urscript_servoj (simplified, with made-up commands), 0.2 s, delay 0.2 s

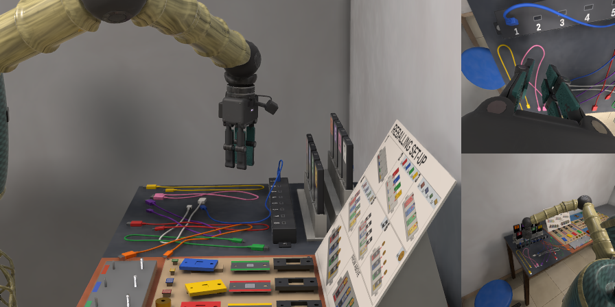R joints 122 45 49 108 -70 -67 92, 713 -226 96, -3 4 -100, -67 -75 -1, 26. Torso joints 565. Base. Camera 284 -1889 521, 23 94 -23, 97 -24 -3
servoj([2.1241, 0.7777, 0.8623, 1.8802, -1.2207, -1.1741, 1.6140])
rq_move(196)
set_torso([0.565])
set_base([0.000, 0.000, 0.0000])

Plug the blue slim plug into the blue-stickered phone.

servoj([2.1008, 0.8672, 0.8761, 1.8602, -1.0534, -1.1748, 1.6938])
set_torso([0.564])
